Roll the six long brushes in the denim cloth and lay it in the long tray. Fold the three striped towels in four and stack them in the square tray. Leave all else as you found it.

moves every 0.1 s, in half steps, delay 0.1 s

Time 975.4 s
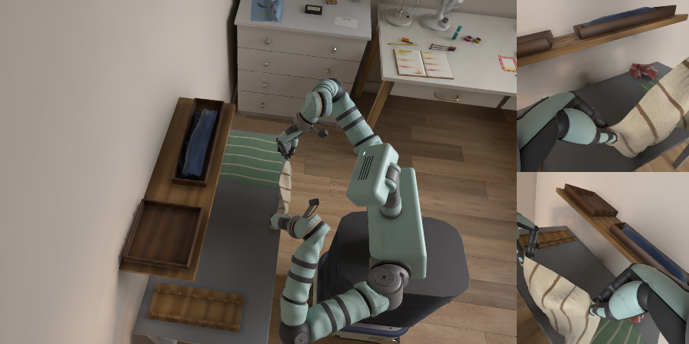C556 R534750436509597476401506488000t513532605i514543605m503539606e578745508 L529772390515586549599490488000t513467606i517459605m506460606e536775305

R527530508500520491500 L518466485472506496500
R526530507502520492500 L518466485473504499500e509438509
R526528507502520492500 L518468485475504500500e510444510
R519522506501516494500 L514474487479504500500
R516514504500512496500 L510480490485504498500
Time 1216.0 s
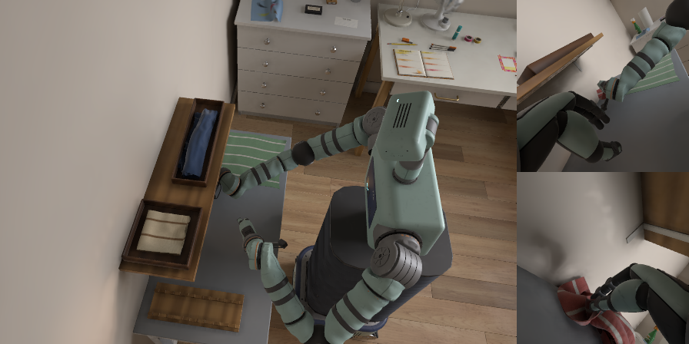C556 R456814470454571554453429553000t515537605i520546606m504538606e554782463 L503786384502595531551525418030t513482604i518439605m504439605e554781300

R494476449499470502500 L516492459498504499500
R495476447500468500500 L517492457
R499478444500470500500 L518492460498502499500
R502478439500472500500 L518492464498502499500
R502480435498474499500 L516494470498504499500e519496483
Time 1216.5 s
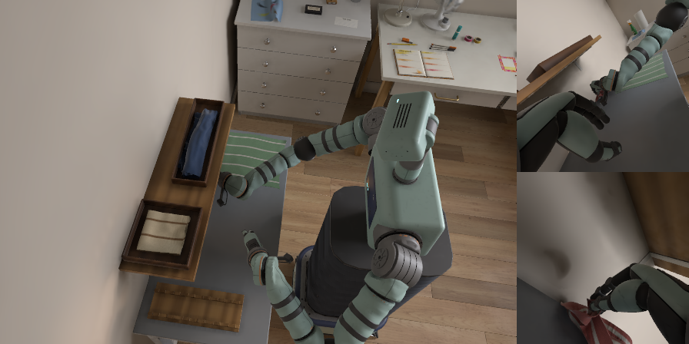C556 R454808455441571539441429538000t515537605i520545606m504538606e556783470 L507785373503596530549524416030t513482604i518439605m504439605e560777290

R506480432499476497500 L515494474498504499500
R508482431499478497500e493492496 L515492474
R510484432499478497500 L516492475498502499500
R511484431497476496500 L515492476498504499500
R511482431497476498500 L514494478498504499500
